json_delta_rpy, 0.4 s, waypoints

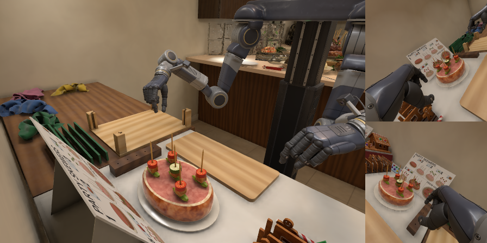R 523 -269 192, 20 34 -92, 90 30 31, 22, tips 15 21 125, 15 73 125, 6 43 74, -10 40 66, -22 39 59. L 494 208 193, 27 -39 -88, -78 45 -44, 22, tips 15 -21 125, 15 -73 125, 6 -43 74, -10 -40 66, -21 -39 59. Base. Camera 965 328 489, -62 -66 -43, -73 68 1

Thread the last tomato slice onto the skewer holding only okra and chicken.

{"right": {"position": {"x": -70.7, "y": -50.8, "z": -5.6}, "rotation": {"roll": 1.5, "pitch": -6.6, "yaw": 1.3}, "grip": 0.22, "thumb": {"thumb_x": 0.2, "thumb_y": 0.0, "thumb_z": 0.0}, "index": {"index_x": 0.0, "index_y": -0.2, "index_z": 0.0}, "middle": {"middle_x": 0.0, "middle_y": 0.2, "middle_z": 0.1}, "ring": {"ring_x": 0.0, "ring_y": 0.0, "ring_z": 0.1}, "little": {"little_x": 0.6, "little_y": 0.3, "little_z": -0.7}}, "left": {"thumb": {"thumb_x": 0.1, "thumb_y": 0.4, "thumb_z": 0.0}, "index": {"index_x": -0.2, "index_y": 0.0, "index_z": 0.0}, "middle": {"middle_x": -0.1, "middle_y": 0.0, "middle_z": 0.1}, "ring": {"ring_x": 0.0, "ring_y": 0.0, "ring_z": 0.1}, "little": {"little_x": 0.2, "little_y": 0.0, "little_z": 0.1}}, "base": {"forward": -0.2, "left": -0.1, "turn_left": 0.0}}
